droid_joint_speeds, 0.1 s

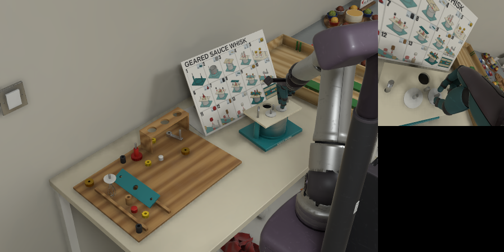R joints 55 41 12 91 -10 10 -2, 501 -416 139, 1 -2 -100, 79 -61 2, 4, tips 15 34 124, 15 62 125, 7 44 67, -10 42 59, -22 41 53. Torso joints 718. Base. Camera -365 906 1248, 57 -55 -62, -70 -71 -1

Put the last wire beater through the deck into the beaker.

[-0.08, -0.34, 0.00, 0.03, 0.05, 0.29, 0.07, 0.93, 0.000, 0.000, 0.000, 0.000, 0.000, 0.000, 0.000, -0.010, 0.010, 0.000, 0.000, 0.010, 0.000, 0.000, 0.020, 0.000, 0.000, 0.000, 0.00]
